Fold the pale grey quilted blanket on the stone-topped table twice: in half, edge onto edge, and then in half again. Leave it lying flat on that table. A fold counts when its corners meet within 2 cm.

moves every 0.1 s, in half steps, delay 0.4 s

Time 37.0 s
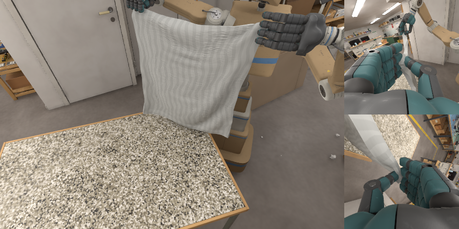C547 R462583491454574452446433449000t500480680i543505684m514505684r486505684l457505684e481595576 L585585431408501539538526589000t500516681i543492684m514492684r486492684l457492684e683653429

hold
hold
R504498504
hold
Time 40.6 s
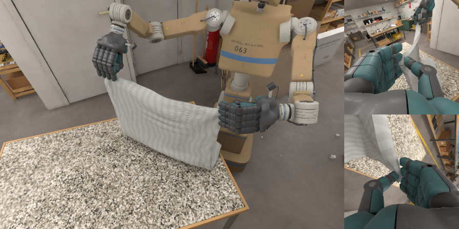C547 R424642440471579446459439432000t500480680i543505684m514505684r486505684l457505684e476638535 L546644377402516512515522596000t500515681i543492684m514492684r486492684l457492684e651665436

R481576468497506506500 L480578466473484487500
R493580487506504501500 L494580483472494485500
R507578507514502498500 L506580503472504483500
R516574522519500494500 L518578518472510485500
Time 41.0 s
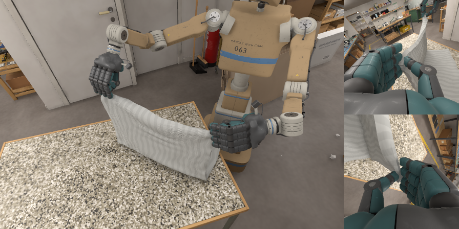C547 R418658431470578445458437434000t500480680i543505684m514505684r486505684l457505684e478645531 L540660367402521499506532594000t500515681i543492684m514491684r486491684l457492684e647666438

R523572529519500492500 L523574527474516485500
R523572533519500490500 L525572531474518485500
R524572533519500488500 L524568533473520487500
R528564537521498488500 L528566537477524489500
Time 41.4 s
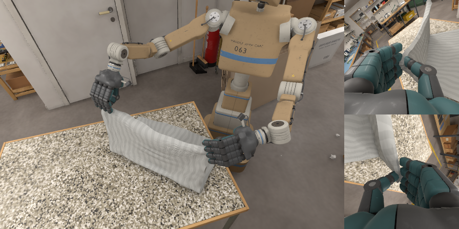C547 R417679428469581451457442431000t500480680i543505684m514505684r486505684l457505684e482654525 L537681363405531490509553585000t500515681i543491684m514491684r486491684l457492684e644670441

R531560544521498488500 L534562542479526490500
R535558548522500486500 L537558546479528492500
R537558548522500486500 L539558551479528492500
R537558548522498486500 L538560553481528494500
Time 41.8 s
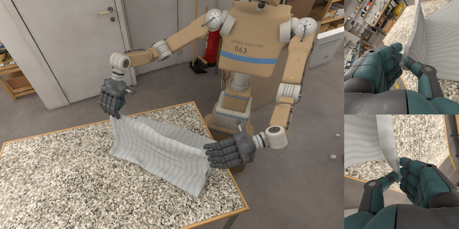C547 R420694434475589462453454424000t500480680i543504684m514504684r486504684l457504684e484658525 L541696368408538495524566572000t500515681i543492684m514492684r486492684l457492684e645675444

R537560550522498484500 L538562553480528496500
R535558548520498486500 L537558550482528496500
R533554546517498488500 L535552546484524496500
R528544539515500490500 L530544540486520498500
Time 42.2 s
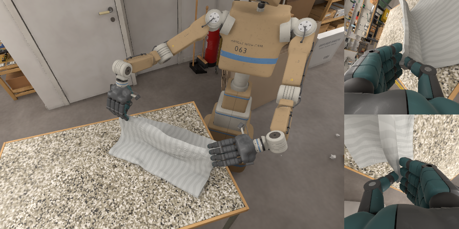C547 R428710445485597479451474417000t500479680i543504684m514504684r486504684l457504684e486664526 L549712379411545508543575551000t500515681i543492684m514492684r486492684l457492684e650682448

R523532531511500493500 L524534533490516499500
R518520522509500495500 L518522522494512499500
R512512515 L512514515496508500500
R507502507502500498500
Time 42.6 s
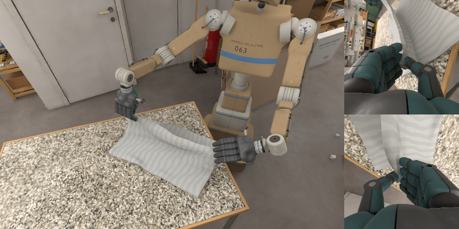C547 R435723455495600493450491414000t500479680i543504683m514504683r486504683l457504683e488668527 L556726389415549518552579531000t500515681i543492684m514492684r486492684l457492684e653687452

hold
hold
hold
hold
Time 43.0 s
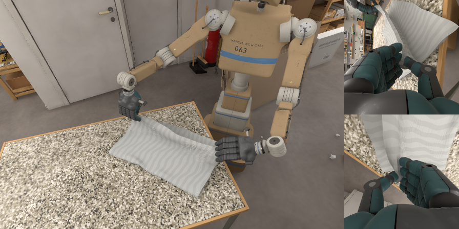C547 R438729459498600498450497413000t500479680i543504683m514504683r486504683l457504683e489670527 L559731393417550522555581523000t500515681i543492684m514492684r486492684l457492684e653688452

hold
L504494504
hold
L504494504
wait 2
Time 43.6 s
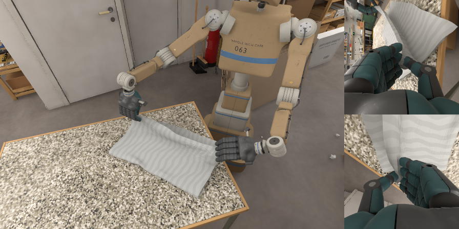C547 R438729459499600498450498413000t500479680i543504683m514504683r486504683l457504683e489670527 L559731393417550522555580523000t500515681i543492684m514492684r486492684l457492684e653688452

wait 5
R497504508498500502500 L500506514496500502500
R494512513498498504500 L499516528492500503500
R499520524498496502500 L505522545490500503500
R505524531500496498500 L516522556489502505500
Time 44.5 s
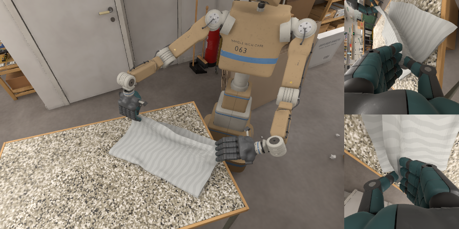C547 R438728459499600498450498413000t500479680i543504683m514504683r486504683l457504683e489670527 L559731394417550522555580523000t500515681i543492684m514492684r486492684l457492684e653689453

R506528533500494498500 L523528561489504507500
R509528531500494500500 L524532559487506507500
R507532531500494500500 L520534559487504507500
R505532529500494500500 L520536559489504507500
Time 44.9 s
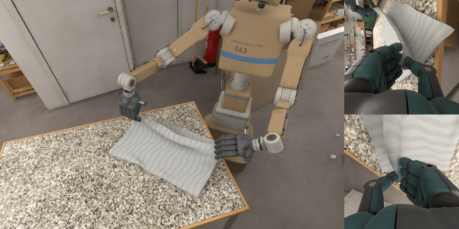C547 R437734463498600497452497412000t500479680i543504683m514504683r486504683l457504683e489672532 L560736402416550519553583517000t500515681i543492684m514492684r486492684l457492684e656698463

R505534529500496502500 L520538557489504507500
R505534527498496502500 L520538553489504507500
R506530523498496502500 L519534548489504505500
R504524517 L514528540492504503500
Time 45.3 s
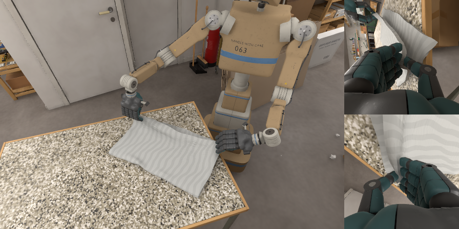C547 R438740469499600497456497410000t500479680i543504683m514504683r486504683l457504683e489675536 L564742413414548517550586508000t500515681i543492684m514492684r486492684l457492684e659705474

R505516511498498502500 L509520527496504502500
R503508506 L508512517
L505504509
R504498504 L504500504500500500500
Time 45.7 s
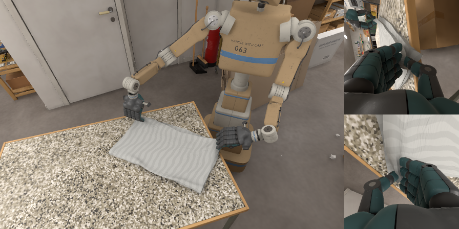C547 R438749474498600496459496409000t500479680i543504683m514504683r486504683l457504683e491679543 L568752425412546515546589499000t500515681i543492684m514492684r486492684l457492684e662712489

hold
R502496502
hold
hold
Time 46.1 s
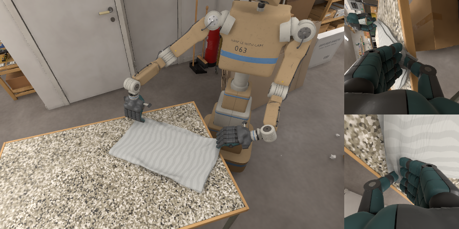C547 R439751474498600495459495409000t500479680i543504683m514504683r486504683l457504683e491680544 L568754427413546516546589498000t500515681i543492684m514492684r486492684l457492684e662713491

hold
L502496500
hold
L504498500
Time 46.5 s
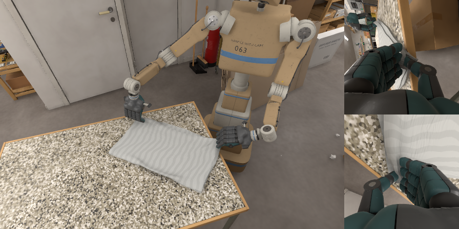C547 R439751475498600495459495409000t500479680i543504683m514504683r486504683l457504683e491680544 L568754427413546515546589498000t500515681i543492684m514492684r486492684l457492684e662713491

L504498500
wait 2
R502494500t500506497i500500499m500500499r500500499l500500499 L502494502t500493497i500501499m500501499r500501499l500501499
R500494496t500493499i500516501m500516501r500516501l500516501 L500492500t500510500i500485501m500485501r500485501l500485501
R501494494t500479501i500527501m500527501r500527501l500526501 Lt500529500i500475500m500475500r500475500l500475500
R501496494t500473501i500531500m500531500r500531500l500531500 L502492502t500529500i500470500m500470500r500470500l500470500
R501496494 L506490503t500529499
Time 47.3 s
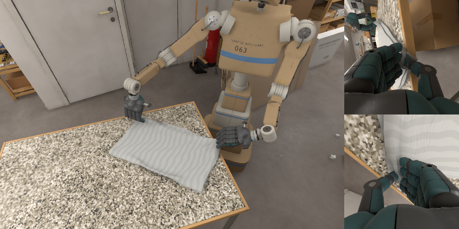C547 R439751475498600495459495409000t500479680i543504683m514504683r486504683l457504683e491680544 L568754426413546515546589498000t500515681i543492684m514492684r486492684l457492684e662712490

R499494494i500517499m500517499r500517499l500517499 L511490505t500519499i500483499m500483499r500483499l500483499
R498494496 L519492506
R500494496 L523492507
R500494496 L527492507
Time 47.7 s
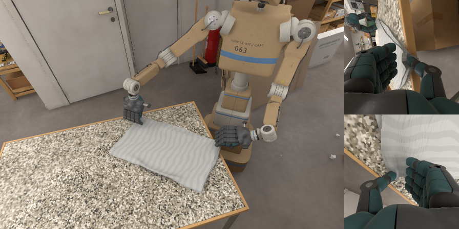C547 R438751473498600496459495409043t500463681i543531684m514531684r486531684l457531684e491679541 L568753426413546515546589498044t500535681i543466684m514466684r486466684l457466684e662713491

R500492496 L531496510
R500486498 L533500510
R502476500 L529502509
R502462502 L525510509
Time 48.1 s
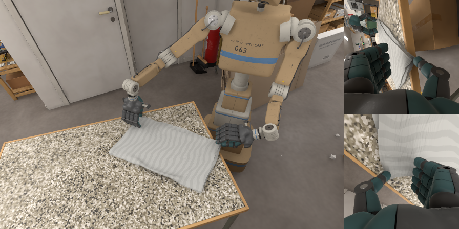C547 R437751471498600495459495409064t500454681i543544684m514544684r486544684l457544684e491679539 L572751427413546515546589498070t500549680i543453684m514453684r486453684l457453684e666714493

R504452502 L519518506
R507446495 L514526504
R510442485 L508528503
R515444472 L500528500
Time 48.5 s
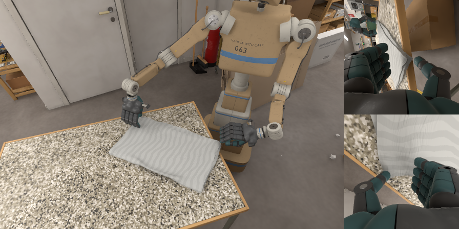C547 R437748471497600495459495409065t500453681i543544684m514544684r486544684l457544684e490678540 L578752429413546515546589498071t500550680i543453683m514453683r486453683l457453683e670715495

R523450460 L492526497
R528456449 L488520497
R528466447 L488512497498500500500
R520478466 L494506499
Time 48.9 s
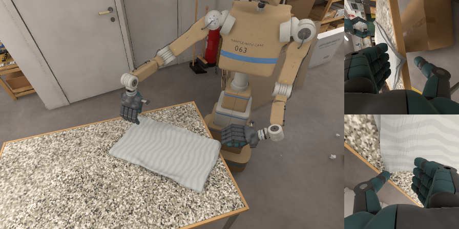C547 R438738469497600495459494409065t500453681i543544684m514544684r486544684l457544684e488675540 L580758430412546516546589498071t500550680i543453683m514453683r486453683l457453683e671715495

hold
hold
hold
R511498487498508498500 L486494496
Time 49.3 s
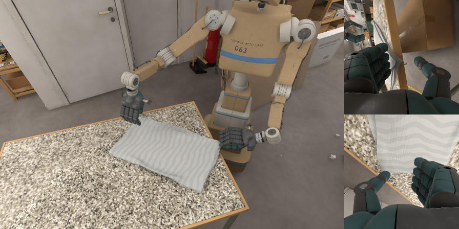C547 R443729457498600496459495409065t500453681i543544684m514544684r486544684l457544684e490673529 L578763429412546515546589497071t500550680i543453683m514453683r486453683l457453683e668714493

R523500472498516496500 L469494490498498502500
R533500459499522494500 L461494488
R540500452499526492500 L465494488498498500500
R546500447499530492500 L465492490498496500500
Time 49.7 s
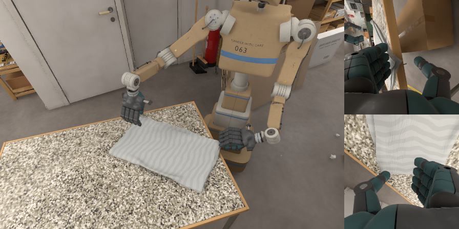C547 R443728457498600496458495409065t500453681i543544684m514544684r486544684l457544684e490673529 L577763429413546515546589497071t500550680i543453683m514453683r486453683l457453683e668714492

R548500447499530492500 L467492490
R534496468499518494500 L480494496
R513494489498506498500
R504496504
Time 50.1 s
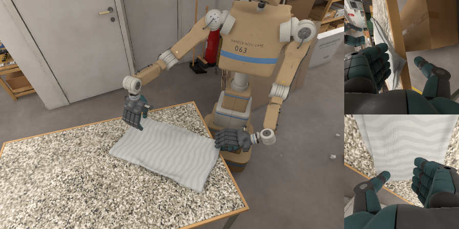C547 R450730447502600495443497418065t500453681i543544684m514544684r486544684l457544684e494672519 L569763426412546513546589497071t500550680i543453683m514453683r486453683l457453683e662712490

hold
hold
R525496475500514498500 L504492500t500497500i500503500m500503500r500503500l500503500
R550498447501528494500 L504486500t500495500i500505500m500505500r500505500l500505500
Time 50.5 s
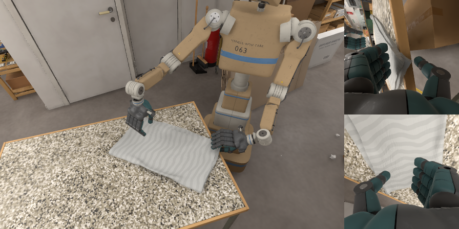C547 R456730441505600494433499426065t500453681i543544684m514544684r486544684l457544684e496672516 L565762425412546512546589497071t500550680i543453683m514453683r486453683l457453683e660712489

R564498435501534492500 L506480501
R565498439501534492500 L506474503t500495500i500505500m500505500r500505500l500505500
R563498441501534492500 L504470504t500495500i500505500m500505500r500505500l500505500
R565498441501534494500 L504470504t500495500i500505500m500505500r500505500l500505500
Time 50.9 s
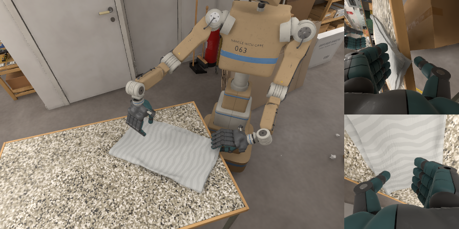C547 R459730437507600494428500430065t500453681i543544684m514544684r486544684l457544684e499672511 L565762425412546512546589497069t500549680i543454683m514454683r486454683l457454683e660712489

R567498439500534496500 L504472502t500495500i500505500m500505500r500505500l500505500
R569498437500534496500 L504474502t500495500i500505500m500505500r500505500l500505500
R567496437500534498500 L500476502t500495500i500505500m500505500r500505500l500505500
R569496437498534500500 L496478502t500495500i500505500m500505500r500505500l500505500
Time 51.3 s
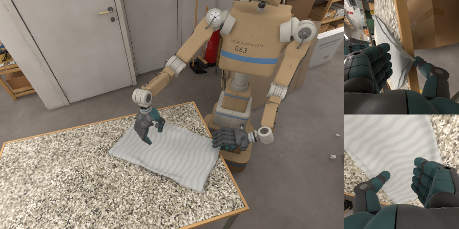C547 R472731423511599493413506452065t500453681i543544684m514544684r486544684l457544684e506669500 L566757425412546512546589497059t500544680i543460684m514460684r486460684l457460684e661712491

R569498437496534500500 L492482499t500495500i500505500m500505500r500505500l500505500
R571498438496534502500 L492490499t500495500i500505500m500505500r500505500l500505500
R571496438494532501500 L490494499t500495500i500505500m500505500r500505500l500505500
R571498438492532503500 L486496498t500494500i500505500m500505500r500505500l500505500
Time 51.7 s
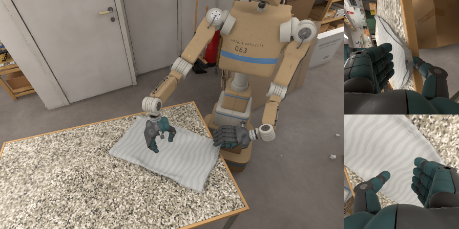C547 R486732408511599491403509477065t500453681i543544684m514544684r486544684l457544684e516665489 L566752425412546512546589497048t500540681i543466684m514466684r486466684l457466684e660712492

R569498439490534503500 L484498498i500505500m500505500r500505500l500505500
R569498439488532503500 L484500498i500505500m500505500r500505500l500505500
R567500439484530502500 L484500498t500494500i500505500m500505500r500505500l500505500
R565500441482530502500 L486500498i500505500m500505500r500505500l500505500
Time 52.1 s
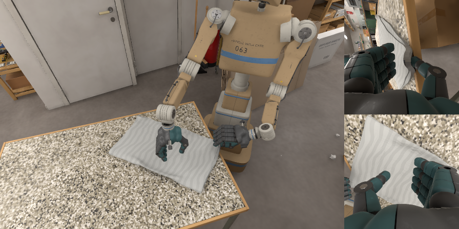C547 R501732393508599486400508502065t500453681i543544684m514544684r486544684l457544684e526660480 L565751425413547513547588498040t500538681i543472683m514472683r486472683l457472683e659712491

R560500446480528502500 L486500498t500495500i500505500m500505500r500505500l500505500
R556498452480524502500e547468475 L484500498t500495500i500505500m500505500r500505500l500505500
R546500465482520500500e538480482 L484500500t500495500i500505500m500505500r500505500l500505500
R535494472484516500500 Li500505500m500505500r500505500l500505500
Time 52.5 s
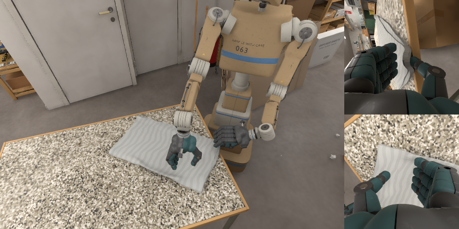C547 R514733380502597477403507523065t500453681i543544684m514544684r486544684l457544684e534656475 L565752425413548513548588498032t500535680i543477683m514477683r486477683l457477683e659712491

R524498485488510499500 Lt500496500i500505500m500505500r500505500l500505500
R517494492490506499500 Lt500496500i500505500m500505500r500505500l500505500
Li500505500m500505500r500505500l500505500
Re504494496 Li500505500m500505500r500505500l500505500
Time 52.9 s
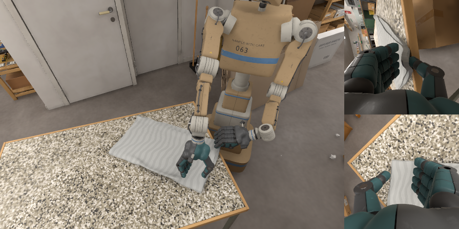C547 R528734367495593464409511541065t500453681i543544684m514544684r486544684l457544684e545651470 L566753425413548513548588498022t500531680i543483683m514483683r486483683l457483683e659712491

R499492512 Li500505500m500505500r500505500l500505500
Li500505500m500505500r500505500l500505500
Li500505500m500505500r500505500l500505500
Lt500498500i500501500m500501500r500501500l500501500
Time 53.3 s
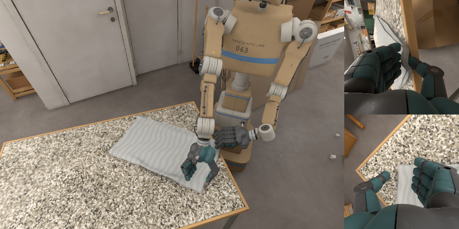C547 R531734363494591459411514544065t500453681i543544684m514544684r486544684l457544684e547650470 L566753425413548513548588498016t500530680i543489683m514489683r486489683l457489683e659712491

Lt500494499i500501499m500501499r500501499l500501499
Lt500490498i500502499m500502499r500502499l500502499
R501498512e499516508 L484494500i500502499m500502499r500502499l500502499
R509516513496500502500e500556518 L490490501
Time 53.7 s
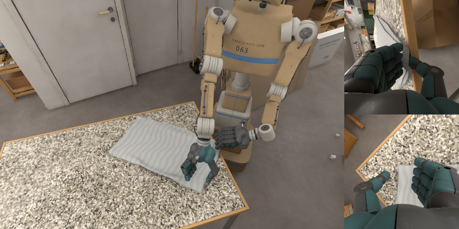C547 R531734363494591459411514544065t500453681i543544684m514544684r486544684l457544684e547648469 L566753425413548513548588498009t500530680i543495684m514495684r486495684l457495684e659712491

R516536518492500503500 L496484504
R518546522490500503500 L498480504
R518544522490500503500 L499482506t500493498i500502499m500502499r500502499l500502499
R514540516 L504488504t500495499
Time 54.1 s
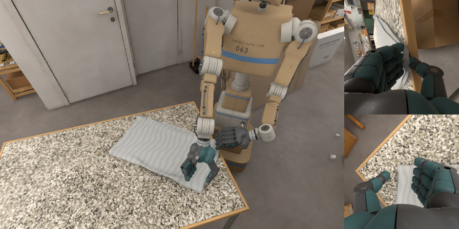C547 R531735363494591458411514544065t500453681i543544684m514544684r486544684l457544684e547654471 L566753425413548513548588498006t500529680i543496683m514496683r486496683l457496683e660712491

R509538511 L500490502t500498500i500501500m500501500r500501500l500501500
R503518508 Lt500499500
hold
hold
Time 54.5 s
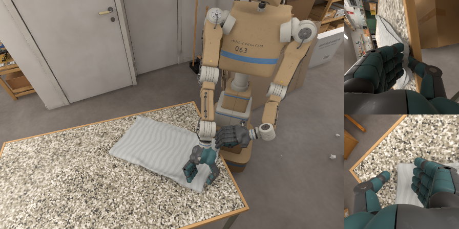C547 R534746365492588453411515543065t500453681i543544684m514544684r486544684l457544684e549669477 L565750425412546512546589497003t500525679i543496682m514496682r486496682l457496682e660713492

hold
hold
hold
hold
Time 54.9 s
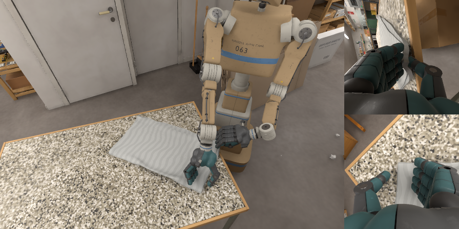C547 R534749365492588453411514543065t500453681i543544683m514544683r486544683l457544683e550662474 L565750425412546512546589497003t500526680i543496683m514496683r486496683l457496683e660712492

L498496504
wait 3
R502496514
hold
R502496516l500501500
hold
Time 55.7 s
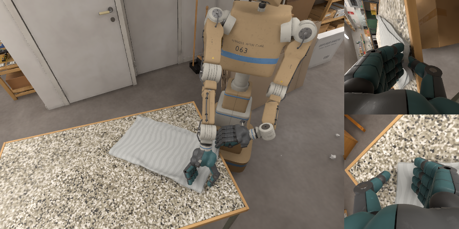C547 R534749365492588453411514543065t500453681i543544683m514544683r486544683l457544683e550662474 L565750425412546512546589497003t500526680i543496683m514496683r486496683l457496683e660712492

hold
R502498516
hold
hold
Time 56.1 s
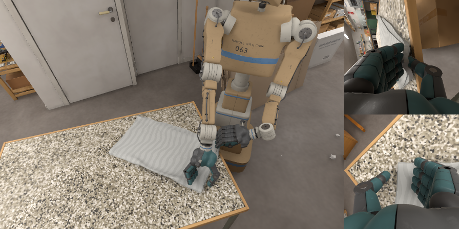C547 R534749365492588453411514543065t500453681i543544683m514544683r486544683l457544683e550661473 L565750425412546512546589497003t500526680i543496683m514496683r486496683l457496683e660712492

R500498516500500500500
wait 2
Re503472490 Lt500498500
Re503472490
R502496516l500502501e500494498
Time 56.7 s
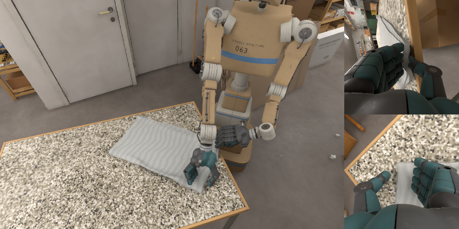C547 R534750365491588453411514543065t500453681i543544683m514544683r486544683l457544683e550661473 L565750425412546512546589497003t500526680i543496683m514496683r486496683l457496683e660712492

Re498510504 Lt500497500
Lt500497499
hold
R502498518 L502496504t500497499i500502500m500502500r500502500l500502500
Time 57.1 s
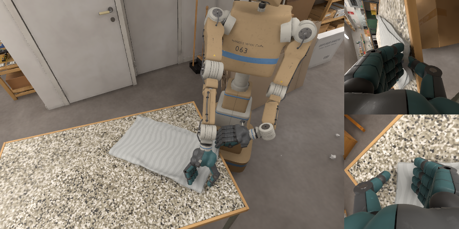C547 R534750365491588453411514543065t500453681i543544683m514544683r486544683l457544683e551655471 L565750425412546512546589497004t500526680i543496683m514496683r486496683l457496683e660713492

R505500527504500498500 L507494509502506500500
R507500531506502499500 L513490513504510502500
R506500523 L511490511502508502500m500502499r500502499
Lt500496499i500502499l500502499
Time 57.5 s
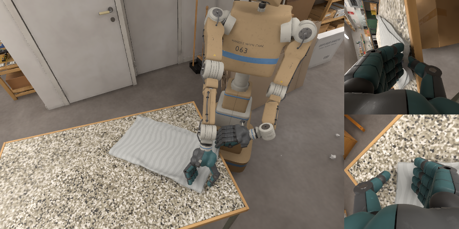C547 R534750365491588453411514543065t500453681i543544683m514544683r486544683l457544683e551655471 L565750425412546512546589497003t500525680i543496683m514496683r486496683l457496683e660713492

Rl500501500
Rl500500499
Rl500500499
Rl500499500
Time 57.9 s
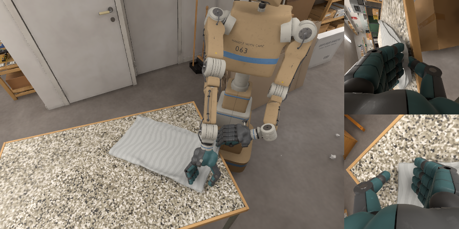C547 R535749365491588454411514543066t500453681i543544684m514544684r486544684l457544684e552651469 L567749427412544517544590496003t500526680i543497683m514497683r486497683l457497683e661712490

R498512532l500500501
R497512530l500500501e490546517
R499514526502500500500l500500501e484596536
R507498509492498499500l500501500e485624559
R504500521486500500500e494628570
R501498524486500500500
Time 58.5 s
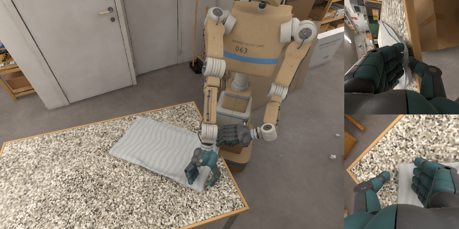C547 R535748365491588454411514543065t500453681i543544683m514544683r486544683l457544683e552651469 L567749427412544518544590496003t500525680i543497683m514497683r486497683l457497683e661712490

R502500518
hold
hold
R501500506498502498500
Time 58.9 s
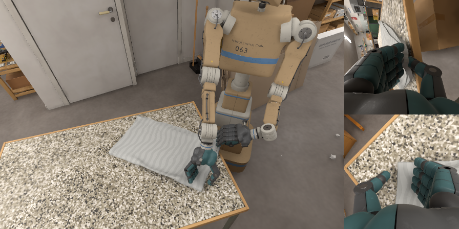C547 R535750368490587451411514543065t500453681i543543683m514543683r486543683l457543683e550678483 L567749427412544518544589496003t500525680i543497683m514497683r486497683l457497683e661712490

Rl500502500
R505502513500502498500 L503494506
R507502523506502499500 L511490513502504500500
R512504536510502497500 L518486522502506500500
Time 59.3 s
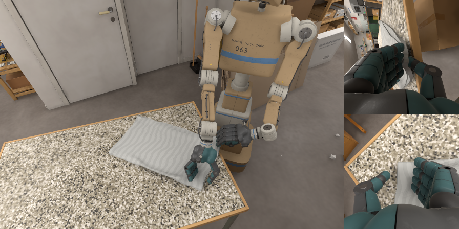C547 R534749369490586450411514543065t500453681i543543683m514543683r486543683l457543683e550679484 L567749427412544518544590496003t500525680i543497683m514497683r486497683l457497683e661712490

R515504542514504498500l500502501 L523482525500506502500
R517504548516504498500 L525480531502508502500
R516504552519504496500 L526480533502510502500
R516504554521504496500l500502501 L530482534502510502500
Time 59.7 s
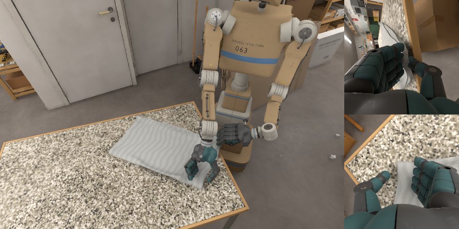C547 R535750372490589455411512544065t500453681i543543683m514543683r486543683l457543683e551681485 L569747429413544520544590496003t500526680i543497683m514497683r486497683l457497683e662713491

R518504556523504496500 L532484536502510502500
R518504558522506498500 L532488538502510502500
R517504560522506498500 L532492536500510502500
R518504558522504498500 L532498536500508502500
